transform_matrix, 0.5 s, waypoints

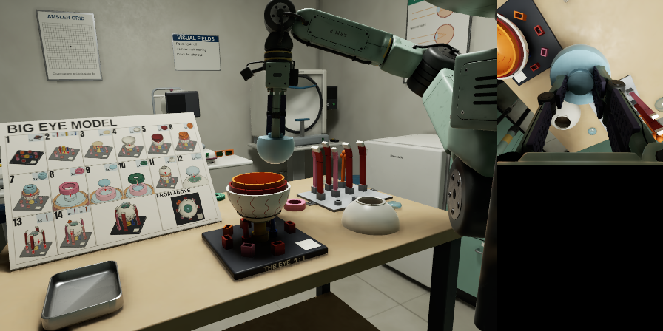R 639 160 220, 3 5 -100, 94 -35 1, 34. Base. Camera -59 412 282, 95 -25 -20, -26 -96 -4
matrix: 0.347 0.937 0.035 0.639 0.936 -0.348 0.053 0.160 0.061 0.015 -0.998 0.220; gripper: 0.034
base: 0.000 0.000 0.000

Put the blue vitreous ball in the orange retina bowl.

matrix: 0.349 0.937 0.022 0.525 0.936 -0.350 0.035 0.232 0.041 0.008 -0.999 0.235; gripper: 0.024
